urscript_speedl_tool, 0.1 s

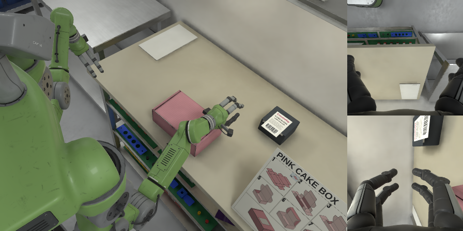R 262 906 739, 74 24 63, -18 97 -16, 30, tips 18 -23 146, 18 23 146, -18 22 146, -18 -23 146. L -360 920 1002, 16 98 13, -62 0 79, 126, tips 18 101 127, 18 -102 129, -18 -101 129, -18 101 129. Base. Camera 1958, 2 79 61, 100 -2 0

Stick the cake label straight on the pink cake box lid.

speedl(in_tool([0.000, 0.000, 0.000, 0.00, 0.00, 0.00]), a=5) # right
rq_move(195) # right
set_thumb([0.000, 0.000, 0.000]) # right
set_index([0.000, 0.000, 0.000]) # right
set_middle([0.000, 0.000, 0.000]) # right
set_ring([0.000, 0.000, 0.000]) # right
speedl(in_tool([0.000, 0.000, 0.000, 0.00, 0.00, 0.00]), a=5) # left
rq_move(0) # left
set_thumb([0.000, 0.000, 0.000]) # left
set_index([0.000, 0.000, 0.000]) # left
set_middle([0.000, 0.000, 0.000]) # left
set_ring([0.000, 0.000, 0.000]) # left
set_base([0.040, -0.260, 0.10])
